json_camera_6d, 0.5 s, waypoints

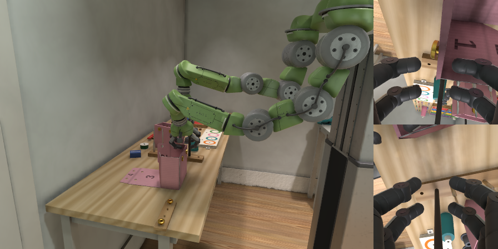R -18 1 1139, -2 97 25, -90 -13 41, 32, tips 19 -24 146, 18 24 147, -18 24 147, -18 -24 147. L 0 93 1056, 17 70 69, -98 6 18, 32, tips 18 24 130, 18 -24 131, -18 -24 131, -18 24 130. Base. Camera 487, 2 -97 -25
{"right": {"position": [-0.018, 0.001, 1.139], "rotation": [-0.428, 0.219, -0.877, -0.904, -0.130, 0.408], "gripper": 0.032, "thumb": [0.019, -0.024, 0.146], "index": [0.018, 0.024, 0.147], "middle": [-0.018, 0.024, 0.147], "ring": [-0.018, -0.024, 0.147]}, "left": {"position": [0.000, 0.093, 1.056], "rotation": [-0.087, 0.713, -0.696, -0.981, 0.061, 0.185], "gripper": 0.032, "thumb": [0.018, 0.024, 0.130], "index": [0.018, -0.024, 0.131], "middle": [-0.018, -0.024, 0.131], "ring": [-0.018, 0.024, 0.130]}, "base": [0.000, 0.000, 0.000]}

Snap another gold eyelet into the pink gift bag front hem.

{"right": {"position": [-0.018, 0.001, 1.139], "rotation": [-0.428, 0.218, -0.877, -0.904, -0.129, 0.408], "gripper": 0.033, "thumb": [0.019, -0.024, 0.146], "index": [0.018, 0.024, 0.147], "middle": [-0.018, 0.024, 0.147], "ring": [-0.018, -0.025, 0.147]}, "left": {"position": [-0.002, 0.115, 1.062], "rotation": [-0.001, 0.744, -0.668, -0.958, 0.190, 0.214], "gripper": 0.032, "thumb": [0.018, 0.024, 0.131], "index": [0.018, -0.023, 0.131], "middle": [-0.018, -0.025, 0.131], "ring": [-0.018, 0.024, 0.131]}, "base": [0.000, 0.000, 0.000]}
